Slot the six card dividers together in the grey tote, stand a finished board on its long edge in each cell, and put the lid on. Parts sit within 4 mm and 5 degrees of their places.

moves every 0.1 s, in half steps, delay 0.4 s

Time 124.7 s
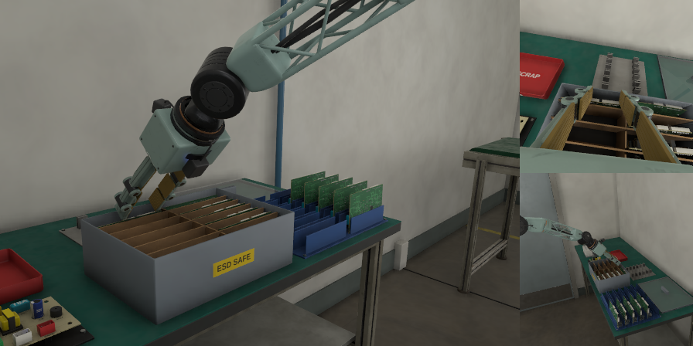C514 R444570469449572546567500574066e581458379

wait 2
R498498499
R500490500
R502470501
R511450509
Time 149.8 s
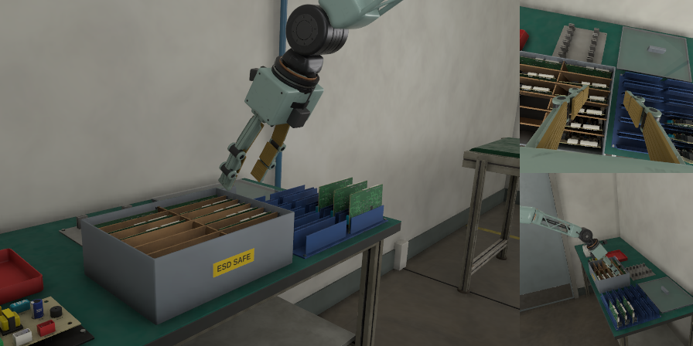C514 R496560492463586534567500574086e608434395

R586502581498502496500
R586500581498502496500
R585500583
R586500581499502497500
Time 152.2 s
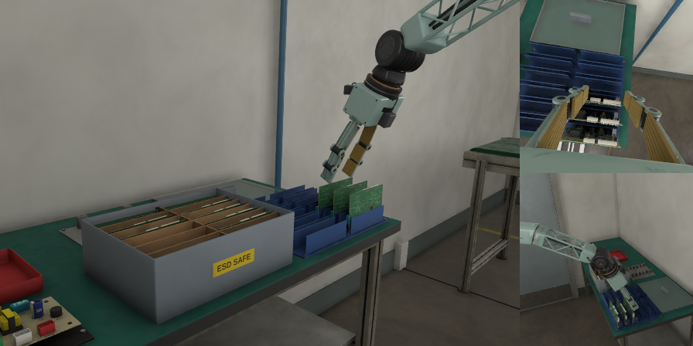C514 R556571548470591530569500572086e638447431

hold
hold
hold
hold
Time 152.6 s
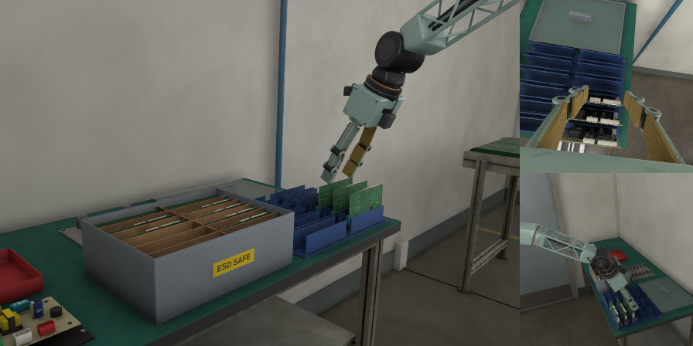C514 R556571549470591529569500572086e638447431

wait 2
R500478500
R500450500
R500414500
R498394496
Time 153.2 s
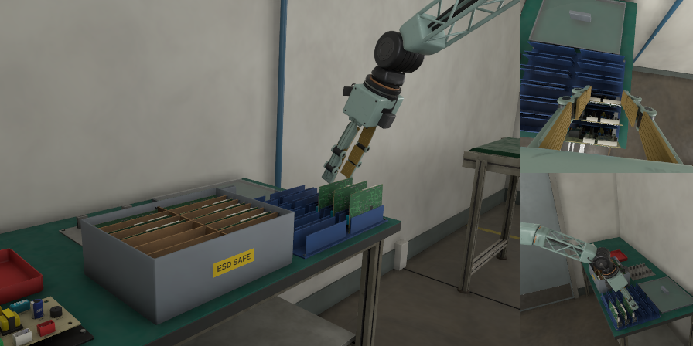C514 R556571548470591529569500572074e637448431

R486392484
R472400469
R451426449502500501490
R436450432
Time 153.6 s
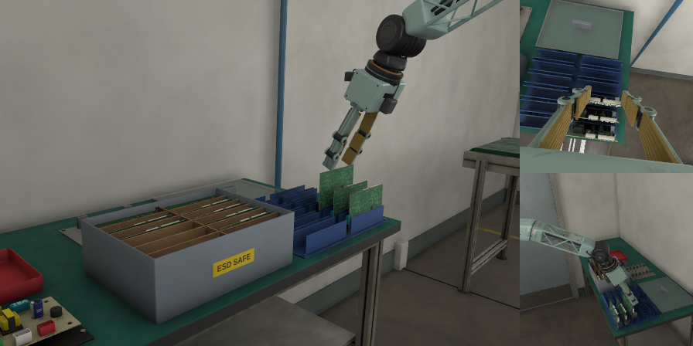C514 R556560548470591529569500572074e639444429

R426474422
R424492418
R424498418
R422500417
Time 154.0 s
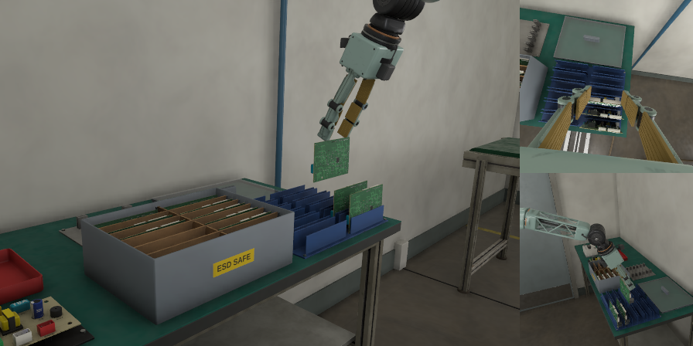C514 R549541541469590530569500572074e638434422

R424500418
R424500418
R424500418
R423500415
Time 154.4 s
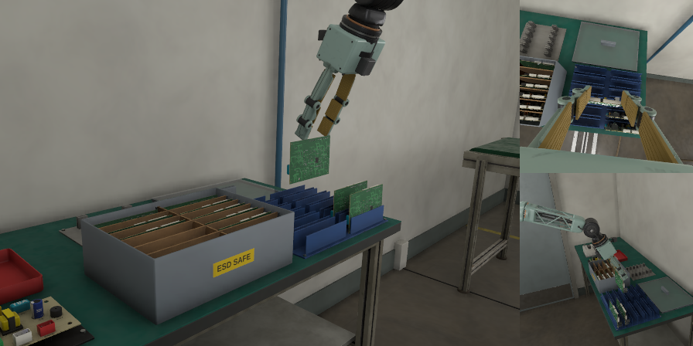C514 R533539524470590530570499572074e631428412

R423500415
R424500418499498502500
R424500418
R424500418
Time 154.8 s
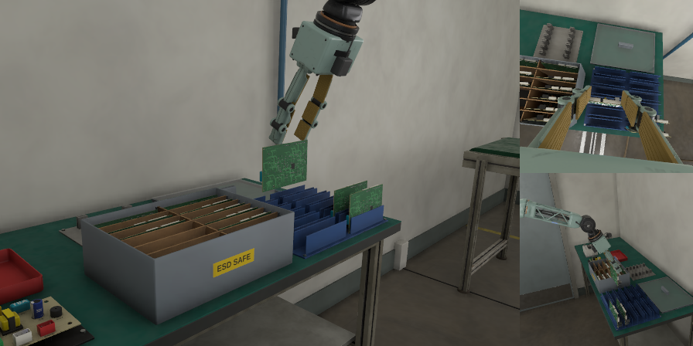C514 R517539507470590530570499572074e623426402

R422500417
R424500418499500502500
R424500418
R424498418501500503500
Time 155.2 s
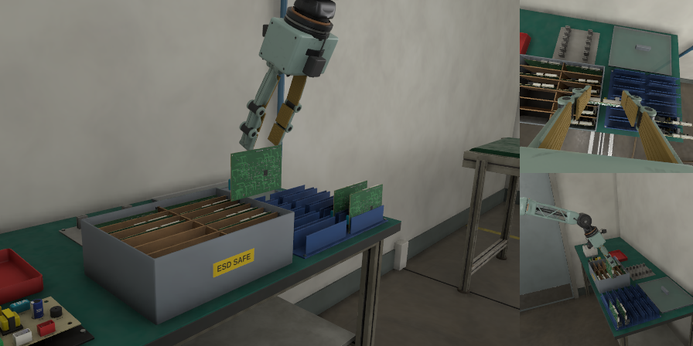C514 R502539489470590530569499572074e615426393

R422500417501498503500
R423500415
R425500419
R429502424
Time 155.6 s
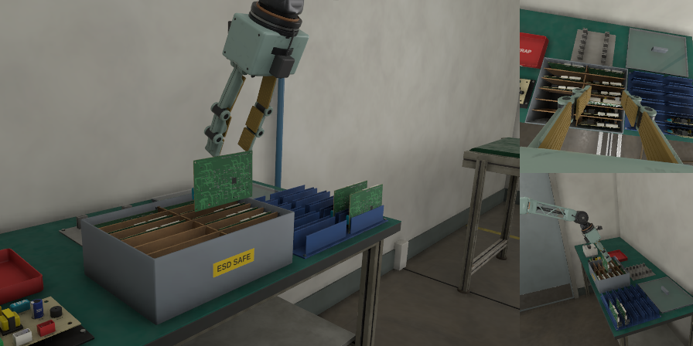C514 R486539472470590530570499572074e606428384

R446512443
R469520467
R488518488
hold
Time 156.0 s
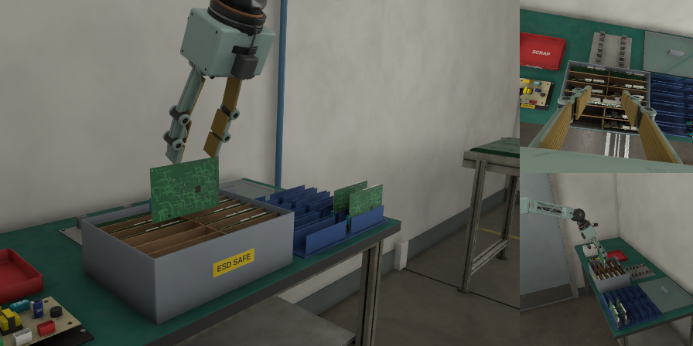C514 R470539455469590531569499572074e597431375

hold
hold
R500514500502500501500
R501530498503500502500
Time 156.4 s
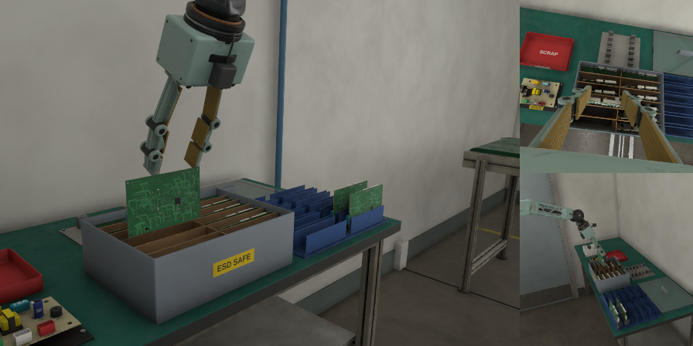C514 R464543449469590531569499572074e592435371

R501550498
R501560498
R498572499
R498576499502498501500
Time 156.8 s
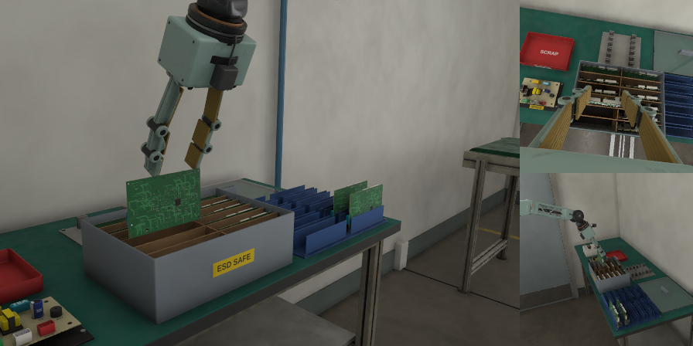C514 R465544449468590531569500572074e592434371

R498570499502496504500
R498560499504494505500
R500544500
R500530500501498503500
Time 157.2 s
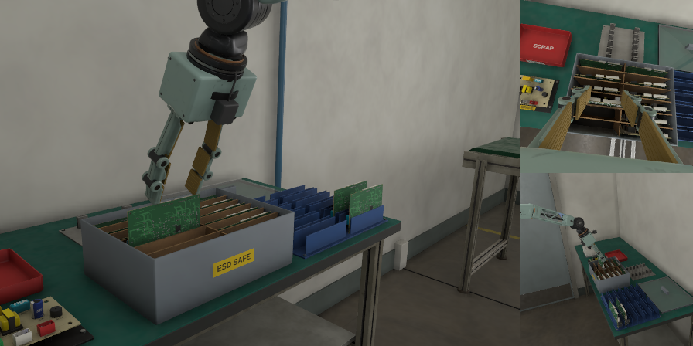C514 R464557448467589532569499572074e590438372

R500518500501498503500
R500512500
hold
hold
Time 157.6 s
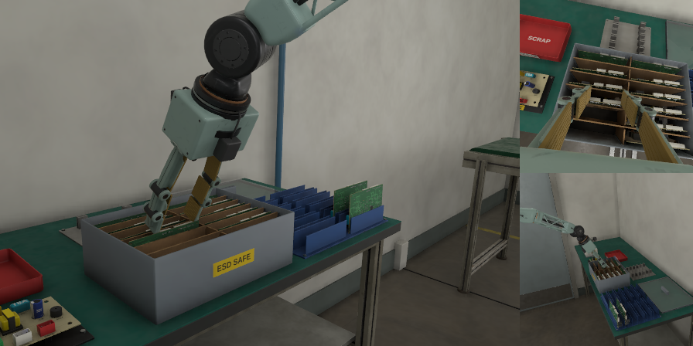C514 R464569448464587533567499574074e588441373

R502502501501500498510
R502502501501500498504
hold
hold
hold
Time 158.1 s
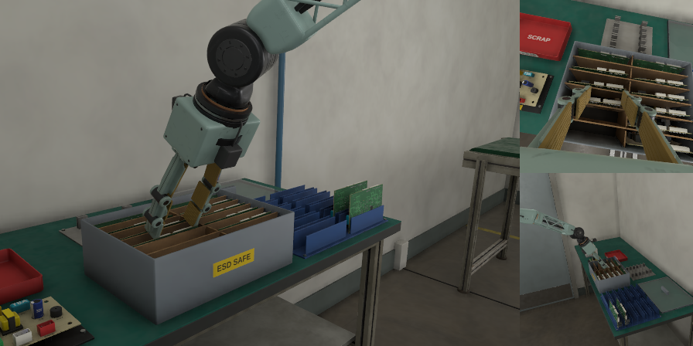C514 R464571448463587533566500575074e588442373

R498498499
R500490500
R500472500
R506454506
R526448523
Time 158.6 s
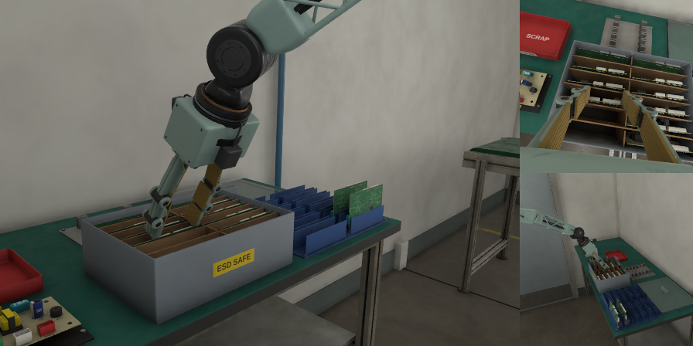C514 R464571448464587533566499575078e588442373

R549456546498502499500
R571474565
R577492573497500498508
R581500575497500498500
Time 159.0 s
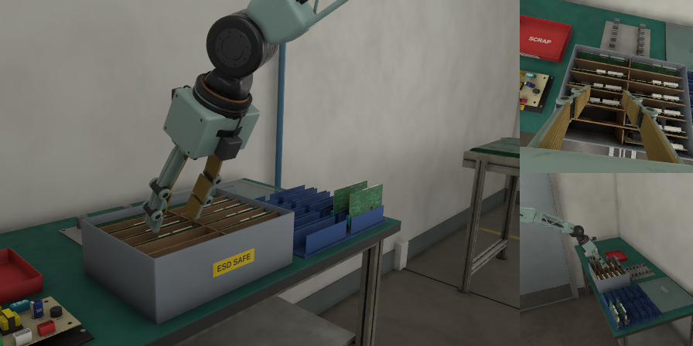C514 R464566449464587533566499575078e589440373

R581502575497502498500
R582498574498502496500
R582496574498502496500
R581500575498502496500
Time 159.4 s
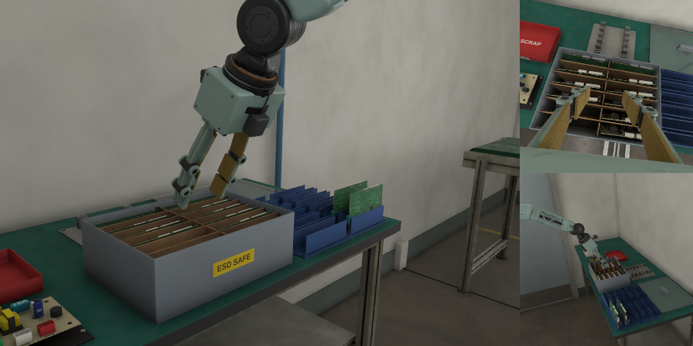C514 R477560460464587533567499574079e598433378

R581502575498502496500
R581500575498502496500
R582500574498502496500
R581498575498502496500
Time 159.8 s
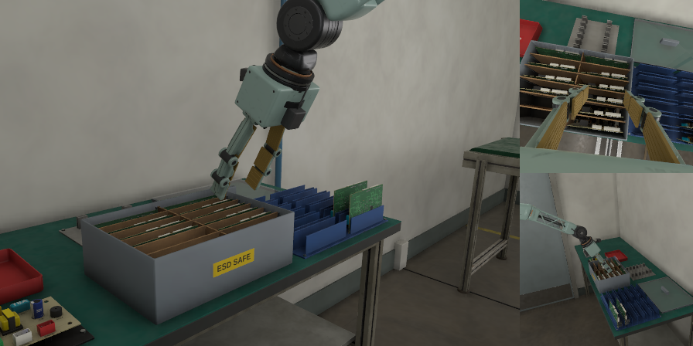C514 R494560476465588531567500574086e607429388

R581498575
R581500575498502496500
R582500574
R581500575499502494500
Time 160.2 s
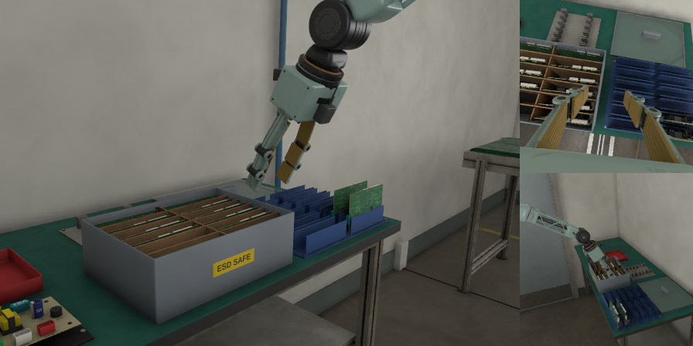C514 R510560491467590530568500573086e615428397

R582500574
R581502575499502497500
R583502575499502497500
R582500574499502497500
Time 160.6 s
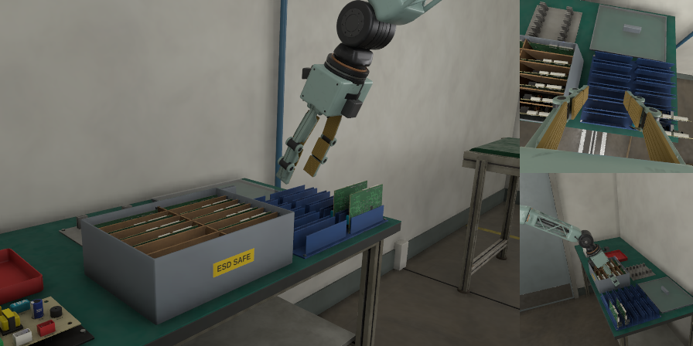C514 R527560507469591528568501573086e624429406

R579500574498502496500
R579500574
R575504569499502497500
R553516547
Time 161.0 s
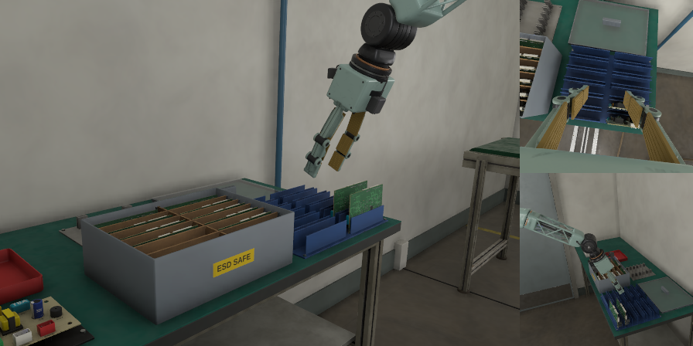C514 R544560523471592527569500573086e632431415

R526528526
R508524510
hold
hold
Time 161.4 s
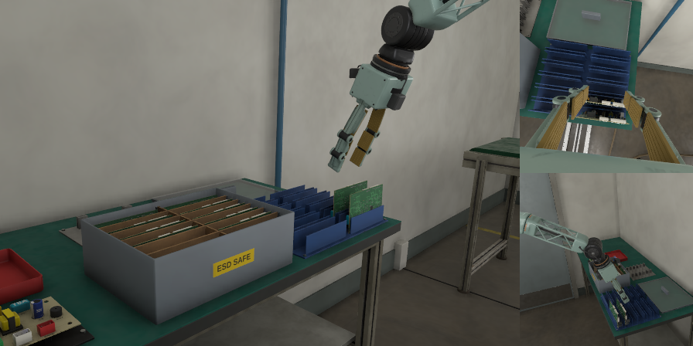C514 R560560538473593526569500572086e641435424

hold
hold
hold
R502516497
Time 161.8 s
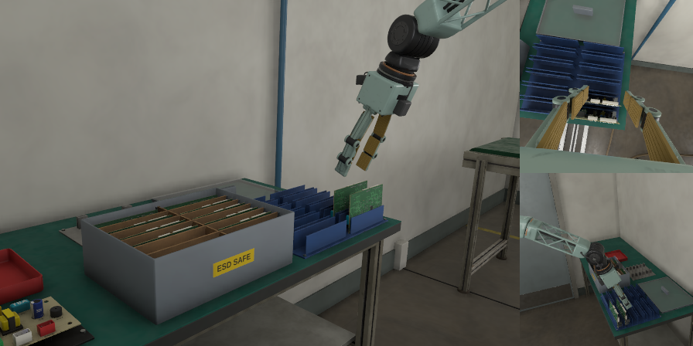C514 R564564541473593526570500572086e642437427

R504532498498502499500
R504540498
R500532500
R500516500
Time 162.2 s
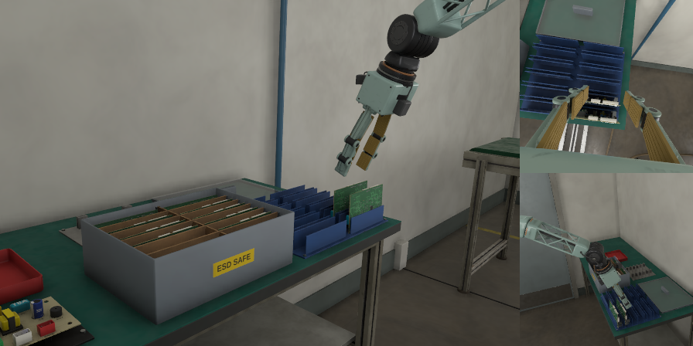C514 R563564541473593527570500572086e642437426

R500506500
hold
R500498500500500500480
R500500500
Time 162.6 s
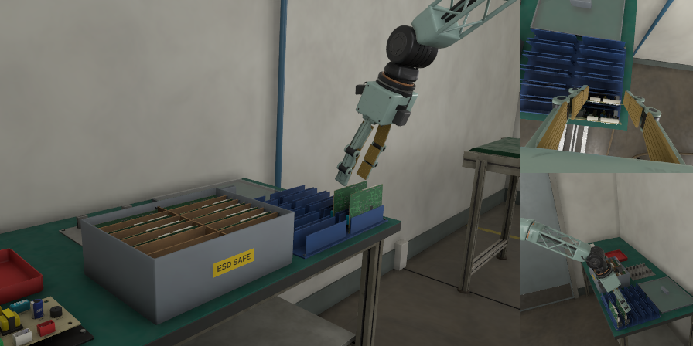C514 R564571541474593526570500571086e641440428

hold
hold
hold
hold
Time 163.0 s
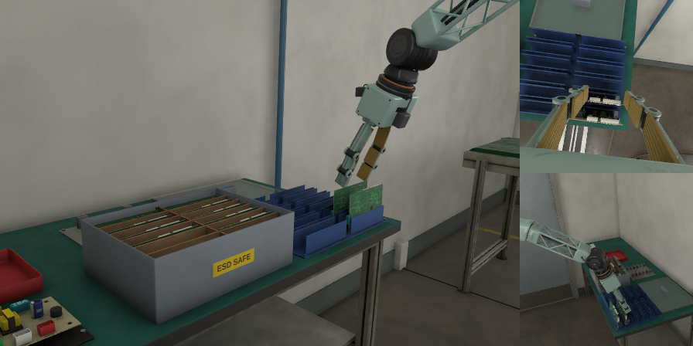C514 R564571541474593526570500571086e641440428

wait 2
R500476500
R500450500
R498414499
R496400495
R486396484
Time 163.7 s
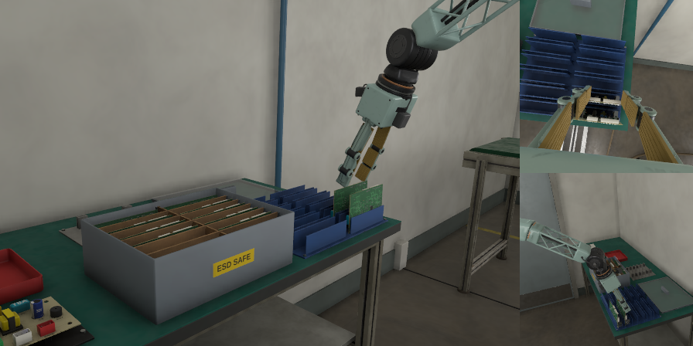C514 R564571541474593526570500571074e641440428

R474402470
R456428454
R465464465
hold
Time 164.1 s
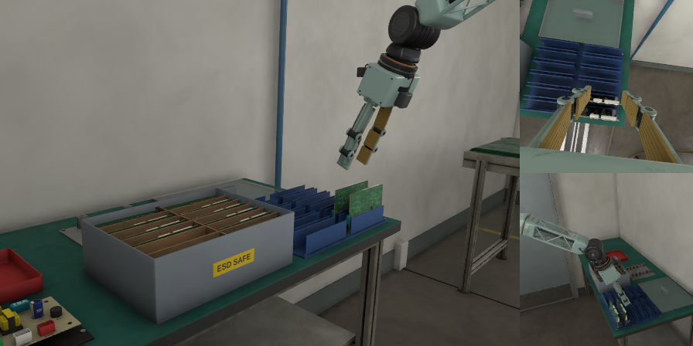C514 R564557540473593526570500571074e643434424

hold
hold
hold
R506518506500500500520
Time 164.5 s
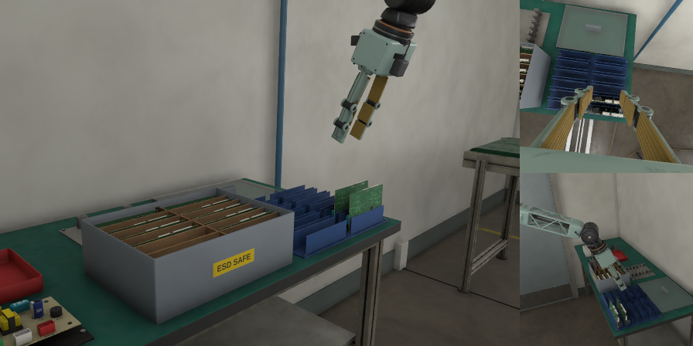C514 R557541533474593527570499571066e641426417

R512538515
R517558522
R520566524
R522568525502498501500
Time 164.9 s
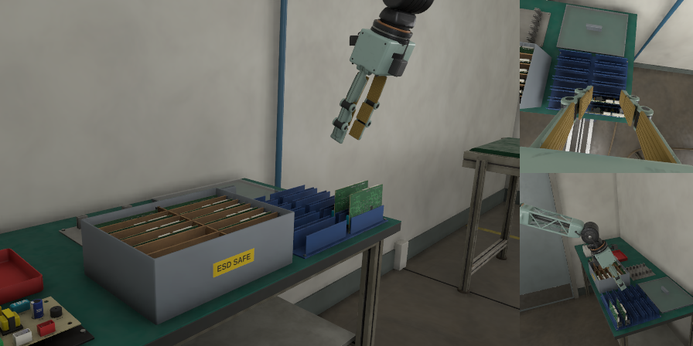C514 R557541533474593526570500571066e641427417

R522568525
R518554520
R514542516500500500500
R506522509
